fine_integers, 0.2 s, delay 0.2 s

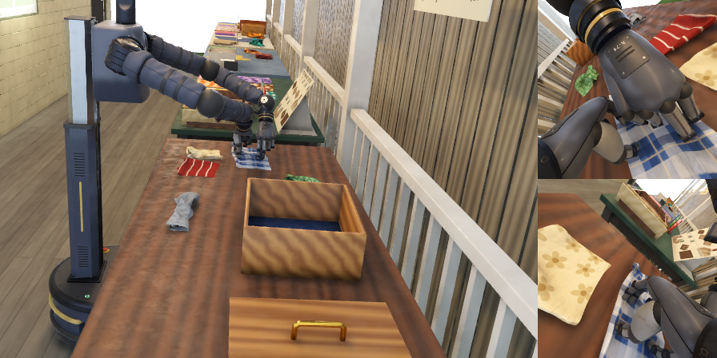R 491 41 16, 3 -2 -100, 3 100 -2, 40, tips 15 20 124, 24 74 125, 6 74 125, -10 40 66, -21 39 59. L 581 38 17, -3 1 -100, 3 100 1, 39, tips 15 -20 124, 24 -74 125, 6 -74 125, -10 -40 66, -21 -39 59. Base. Camera 325 -2143 686, 13 93 -33, 99 -11 8
49146,4131,1623,438,31159,-246,3960,1475,1952,12415,2399,7402,12548,633,7423,12523,-960,4001,6586,-2142,3942,5944,58088,3840,1688,-468,-31151,-86,3933,1474,-1974,12405,2387,-7401,12549,625,-7413,12507,-1003,-3983,6581,-2103,-3946,5905,0,0,0

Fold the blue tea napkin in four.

49189,4143,1396,432,31157,-243,3975,1489,1926,12416,2400,7411,12547,630,7442,12519,-963,3994,6564,-2124,3945,5953,58085,3795,1312,-468,-31154,-81,3927,1486,-1962,12407,2384,-7372,12545,622,-7419,12504,-1015,-4003,6572,-2140,-3961,5849,-12,0,5
